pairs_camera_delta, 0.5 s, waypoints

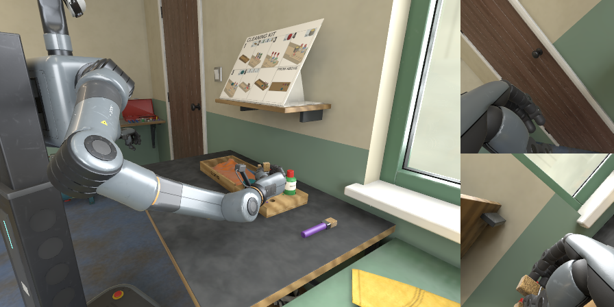R 120 54 795, -5 -29 96, 100 -6 4, 16, tips 17 29 123, 25 61 124, 6 61 124, -13 42 57. L -490 -43 1275, 13 68 72, -20 73 -66, 25, tips 17 -26 123, 25 -67 124, 6 -67 124, -14 -67 121. Camera 417, -1 -96 -29

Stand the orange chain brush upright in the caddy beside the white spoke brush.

R: position x=+0 y=+10 z=+3 grip=-15 thumb thumb_x=+2 thumb_y=+19 thumb_z=-6 index index_x=-1 index_y=-9 index_z=-3 middle middle_x=+0 middle_y=-9 middle_z=-4 ring ring_x=+0 ring_y=-1 ring_z=+0 | L: position x=+0 y=+0 z=+0 grip=-1 thumb thumb_x=+0 thumb_y=+0 thumb_z=+0 index index_x=+1 index_y=-1 index_z=+0 middle middle_x=+0 middle_y=+0 middle_z=+0 ring ring_x=+0 ring_y=+0 ring_z=+0
